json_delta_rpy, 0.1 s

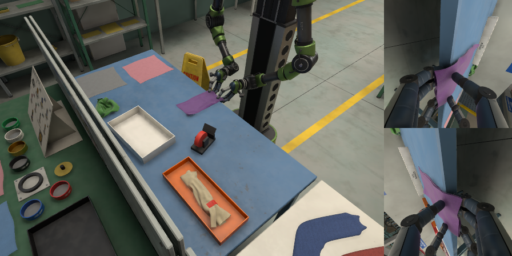R 333 -36 4, 84 24 -49, -50 0 -87, 12, tips 0 -14 145, 12 15 147, -12 15 147. L 335 50 4, 84 -25 -48, 50 0 87, 15, tips 0 16 145, 12 -16 146, -12 -17 146. Base. Camera 1140 888 944, -40 -57 -72, -80 60 -3

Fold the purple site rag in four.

{"right": {"position": {"x": -0.3, "y": 0.0, "z": 0.3}, "grip": 0.03, "thumb": {"thumb_x": 0.0, "thumb_y": 1.5, "thumb_z": 0.0}, "index": {"index_x": 0.0, "index_y": -1.4, "index_z": 0.0}, "middle": {"middle_x": 0.0, "middle_y": -1.4, "middle_z": 0.0}}, "left": {"position": {"x": -0.6, "y": 0.3, "z": 1.0}, "grip": 0.06, "thumb": {"thumb_x": 0.0, "thumb_y": -1.1, "thumb_z": 0.0}, "index": {"index_x": 0.0, "index_y": 1.1, "index_z": 0.0}, "middle": {"middle_x": 0.0, "middle_y": 1.1, "middle_z": 0.0}}}
